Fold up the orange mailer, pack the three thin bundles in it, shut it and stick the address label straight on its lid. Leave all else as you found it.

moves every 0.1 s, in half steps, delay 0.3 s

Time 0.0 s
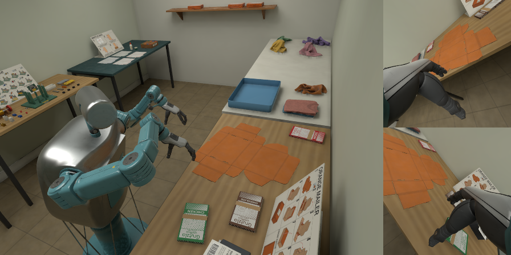C534 R473688467500600499599500487096t515488623i521606624m504606625e448639396 L459701560500600500401500513096t515512623i521394624m504394625e387702584

hold
R500496500 L500496500
R498486499e494484500 L498486499e500488500
R498472499e487468500 L498472501e500476500
R496458501501500498500e483454501 L498460501501500498500e498462501
R498450499e481450500 L498452499e500454506
R500448500e481452500 L500448500e504450507
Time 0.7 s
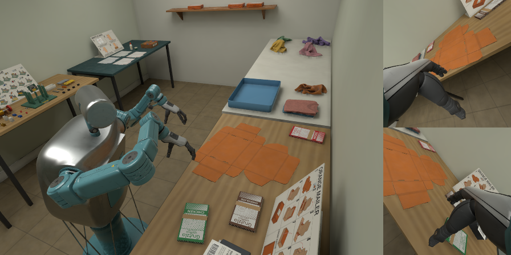C534 R473684467500600499599500487096t515488623i521606624m504606625e446635396 L458697560500600500401500513096t515512623i521394624m504394625e387700584

R500450500e483454501 L500450500e503452505
R500454500e482454503 L500454500e497452503
R500456500e482452503 L500454500e495450503
R500456500e482452503 L500456500e495452503
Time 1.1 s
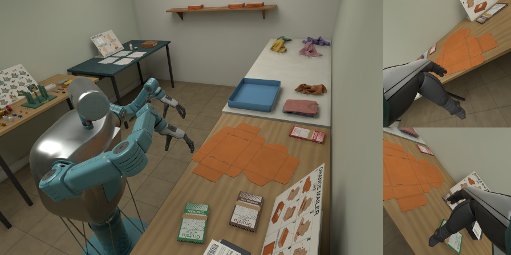C534 R473674467501600500599499487096t515488623i521606624m504606625e442625396 L458687560501600500401501513096t515512623i521394624m504394625e388689586

R500454500e483452501 L500454500e497450503
R500456500e485454502 L500456500e497452503
R500460500e487458502 L500458500e497454503
R502460501e487458502 L502458501e497454503
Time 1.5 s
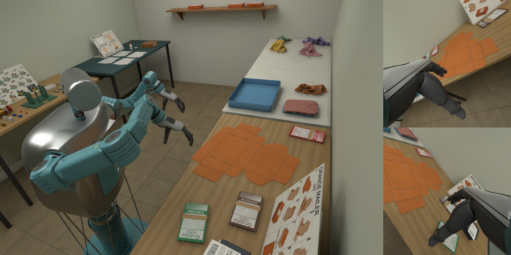C534 R473664467501600500599499487096t515488623i521606624m504606625e439614397 L458678560501600500401500513096t515512623i521394624m504394625e387679586

R502458501e487458502 L502460501e497454503
R500462500e489460503 L501462498e498458501
R501464498e489460503 L501462498e498458501
R502464499e489460503 L502464501e498460499
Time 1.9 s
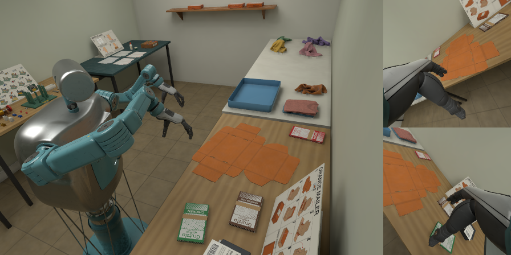C534 R473655467501600500599499487096t515488623i521606624m504606625e436605397 L458669560501600500401501513096t515512623i521394624m504394625e386669587

R502474501e491466501 L502474501e495466496
R502488501499500502500e495482503 L500486500499500502500e495482496
L500496500
hold
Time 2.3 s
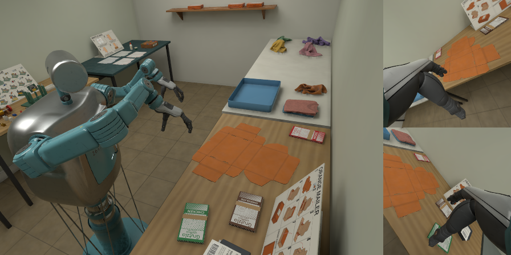C534 R473649467501600500599499487096t515488623i521606624m504606625e433597398 L459662560501600500401500513096t515512623i521394624m504394625e386660587

hold
L500498500
hold
B500502499
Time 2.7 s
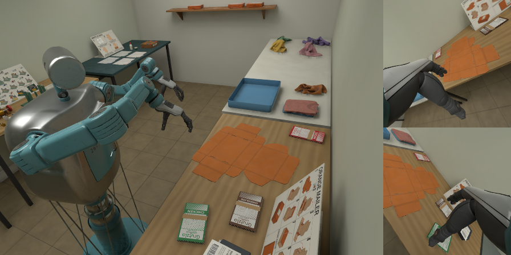C534 R473649467500600499599500487096t515488623i521606624m504606625e433597398 L459661560499600500401499513096t515512623i521394624m504394625e386660587

B501508498
B501515496
B502523494
B503530492
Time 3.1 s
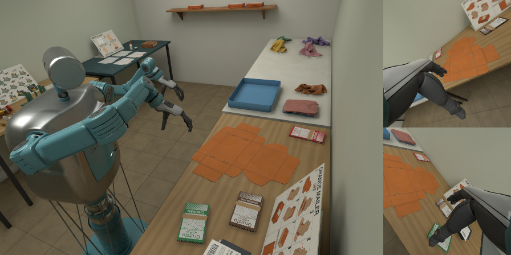C534 R474648468500600500599500487096t515488623i521606624m504606625e434597399 L460661561500600500401500514096t515512623i521394624m504394625e386660588

B503537490
B504543488
B505549486
B505554485
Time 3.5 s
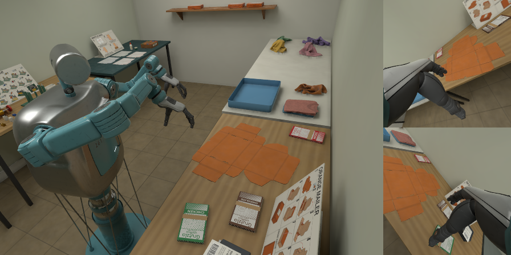C534 R476648477500600499599500485096t515488623i521606624m504606625e435597409 L464661571500600500401500516096t515512623i521394624m504394625e392659600

B505559484
B506563483
B507566482
B507568481
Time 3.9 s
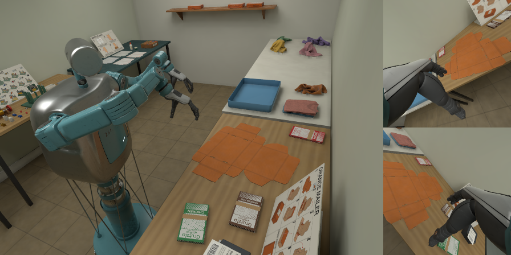C534 R482648494500600499598500480096t515488623i521606624m504606625e438597429 L475661589500600500402500520096t515512623i521394624m504394625e404659621

B507569480
B507569480
B506569481
B506569481
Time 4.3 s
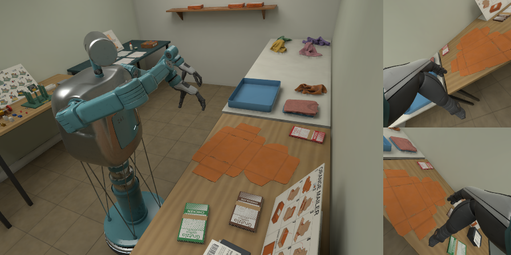C534 R491648516500600499597500474096t515488623i521606624m504606625e443597453 L489661611500600500403500526096t515512623i521394624m504394625e420659647

B507567481
B507565482
B506561483
B505557484
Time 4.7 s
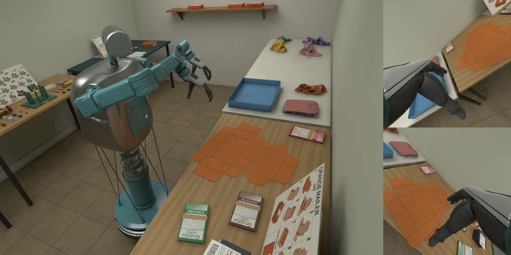C534 R501648538500600499595500469096t515488623i521606624m504606625e449597478 L505661633500600500405500532096t515512623i521394624m504394625e438659673

B504552486
B504547487
B504541489
B503534491
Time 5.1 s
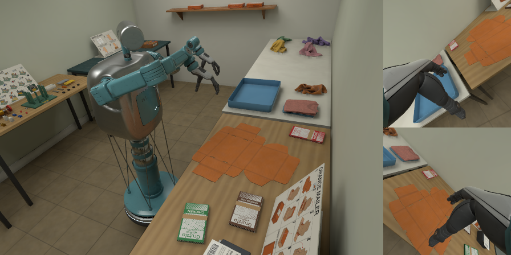C534 R512648558500600499593500464096t515488623i521606624m504606625e456597498 L520661652500600500407500537096t515512623i521394624m504394625e454659693

B502527492
B502520494
B501513496
hold
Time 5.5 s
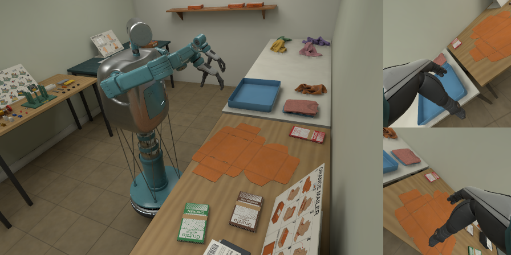C534 R517648567499600499592500461096t515488623i521606624m504606625e460597511 L528661661499600500408500539096t515512623i521394624m504394625e465659706

hold
hold
hold
hold
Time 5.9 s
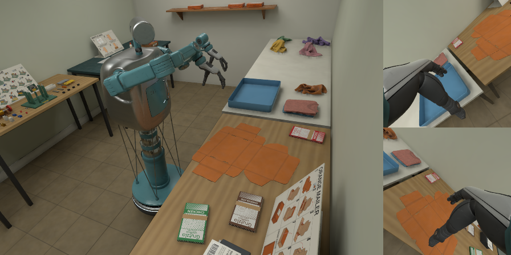C534 R519648568500600499592500461096t515488623i521606624m504606625e461597513 L530661662500600500408500540096t515512623i521394624m504394625e467659708

hold
hold
hold
R499502502502500501500
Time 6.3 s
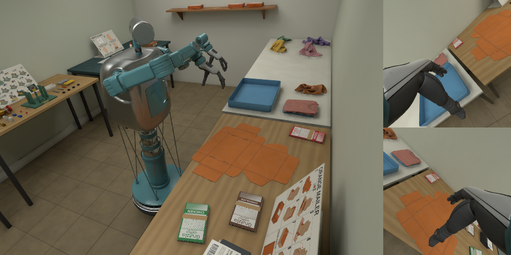C534 R518648568500600499592500461096t515488623i521606624m504606625e461597513 L530661662500600500408500540096t515512623i521394624m504394625e467660708

R499506510508500502500
R496514520518502503500
R494522532529504507500e502516488
R492526541539506510500e502520486
R486526552548510513500e503526484
R483526564557514518500e504538480
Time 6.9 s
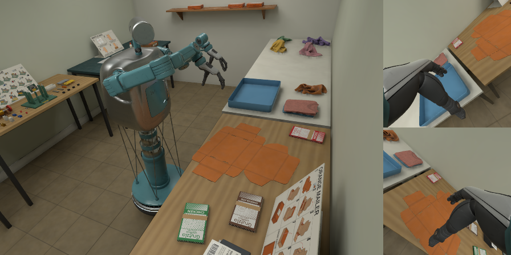C534 R518650572498600508591506460096t515488623i521606624m504606625e462599512 L530661662500600500408500540096t515512623i521394624m504394625e467659708

R480520571566518522500e504542480
R481510576575522527500e501548475
R480494578584528534500e500556473
R484480574590534540500e498564472
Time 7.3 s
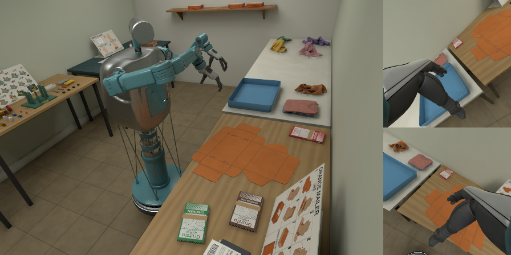C534 R514656585489589545586531459096t515488623i521606624m504606625e463606508 L530661662500600500408500540096t515512623i521394624m504394625e467660708

R490464566596540548500e494566471
R503446551601544558500e490568472
R518432531605548566500e485574473
R537420501610550571500e481576473
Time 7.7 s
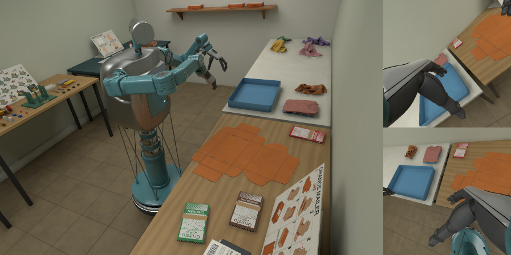C534 R511652603487542590564572475096t515488623i521606624m504606625e462619503 L530661662500600500408500540096t515512623i521394624m504394625e467660708

R558418468615552577500e477576474
R577424432617554582500
R592438396620554585500
R602462360623554584500
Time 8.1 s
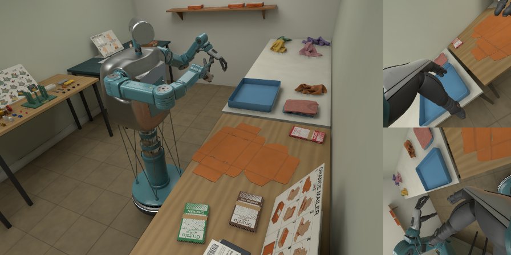C534 R517634608520468592520594528096t515488623i521606624m504606625e459633498 L530661662500600500408500540096t515512623i521394624m504394625e467659708

R603496327624556580500
R596532303625560578500e461564484
R576570291626562574500e461556484
R552604290623564569500e460552488
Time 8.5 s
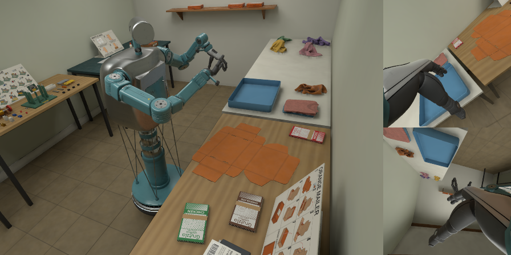C534 R539622581577443527499542591096t515488623i521606624m504606625e452648493 L530661662500600500408500540096t515512623i521394624m504394625e467659708

R525630294617568563500e457550489
R495648306612570559500e459544492
R468658325604572555500e461538492
R444656349597572553500e462532493
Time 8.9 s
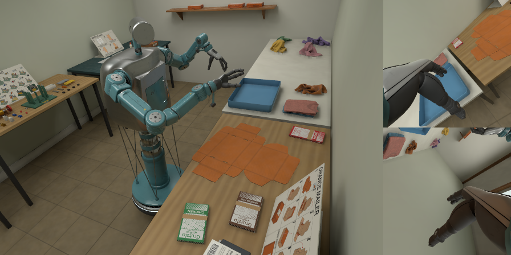C534 R554640535590501457541465585096t515488623i521606624m504606625e443659490 L530661662500600500408500540096t515512623i521394624m504394625e467660708

R427646375588572548500e468528494
R417630401578568545500e473522494
R415608428569560542500e476516495
R419586450560552537500e478512495
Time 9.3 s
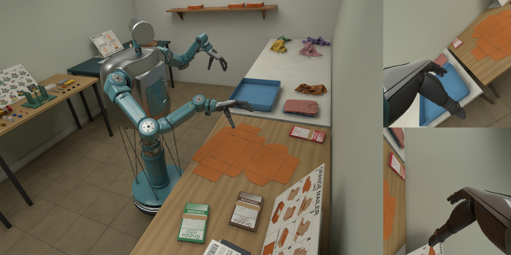C534 R545675500549569447586452516096t515488623i521606624m504606625e435666488 L530661662500600500408500540096t515512623i521394624m504394625e467660708

R426568467551544532500e482508497
R436552478542536527500e487506496
R447538488535528523500
R458526493526522518500
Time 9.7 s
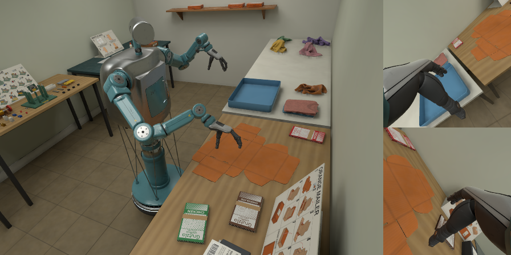C534 R526698487507597477591484461096t515488623i521606624m504606625e430669487 L530661662500600500408500540096t515512623i521394624m504394625e467659708

R470516497519516512500
R482510499512510508500
hold
hold
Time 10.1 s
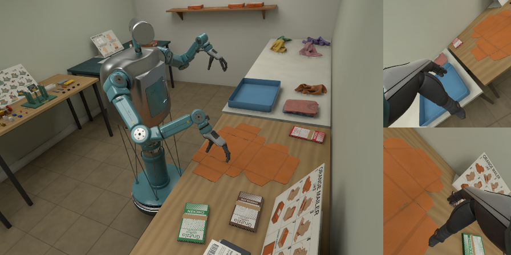C534 R515706485490599501582509443096t515488623i521606624m504606625e428670487 L530661662500600500408500540096t515512623i521394624m504394625e467660708

hold
hold
R500500500 L501502498
L505506497498500501500
